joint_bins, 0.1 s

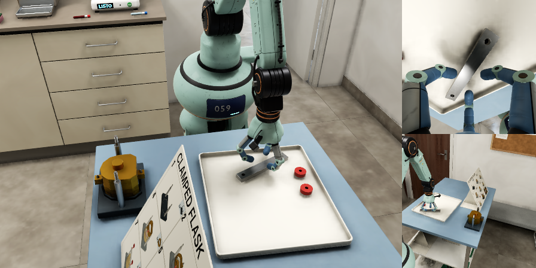R joints 0 30 114 0 29 160, 432 1 25, -1 0 -100, -94 -35 1, 47, tips 0 -32 133, 27 16 133, -28 16 133. Torso joints 287. Base. Camera 1155 -324 693, -79 17 -59, 21 98 -1

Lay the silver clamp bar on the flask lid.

128 129 128 128 127 128 86 128 128 128 128 128 128 128 128 128 128 128 128 128
